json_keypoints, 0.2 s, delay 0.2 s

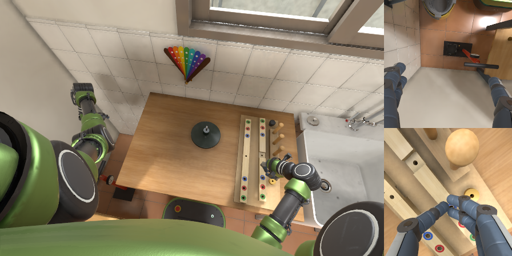R 366 -305 74, 12 -6 -99, -54 -84 -2, 0, tips 0 -7 145, 12 7 146, -12 6 146. L 442 593 63, 0 0 -100, -100 0 0, 126, tips 0 75 145, 12 -74 147, -12 -74 147. Camera 96 13 908, 46 9 -88, 19 -98 0
{"right": {"points": [351.6, -298.1, 193.5, 370.9, -296.4, 74.6, 360.1, -313.3, 74.3], "thumb": [0.0, -7.3, 145.4], "index": [11.5, 6.8, 146.4], "middle": [-11.5, 5.9, 146.3]}, "left": {"points": [442.5, 593.4, 183.1, 369.2, 593.2, 63.3, 515.3, 593.2, 63.0], "thumb": [0.0, 75.2, 145.4], "index": [11.5, -74.1, 146.5], "middle": [-11.5, -74.1, 146.5]}}

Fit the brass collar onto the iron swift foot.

{"right": {"points": [347.9, -313.5, 193.2, 371.5, -303.0, 73.9, 342.3, -336.2, 73.4], "thumb": [0.0, -25.1, 145.4], "index": [11.5, 25.0, 146.8], "middle": [-11.5, 23.5, 146.7]}, "left": {"points": [442.4, 593.6, 183.0, 369.2, 593.4, 63.1, 515.3, 593.5, 62.9]}}
